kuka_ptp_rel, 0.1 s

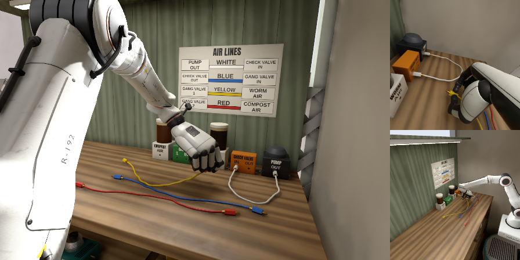R joints -13 25 87 -69 97 111, 669 -26 47, 27 -11 -96, -35 -94 1, 0, tips 25 51 155, 27 79 157, 9 64 90, -14 61 80, -32 59 73. Torso joints 376. Base. Camera 1 -210 329, 93 32 -19, 34 -94 4

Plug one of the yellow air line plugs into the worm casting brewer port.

PTP_REL {A1 0.30, A2 -0.66, A3 1.02, A4 0.85, A5 -3.59, A6 -1.77}
GRIP(0.1)
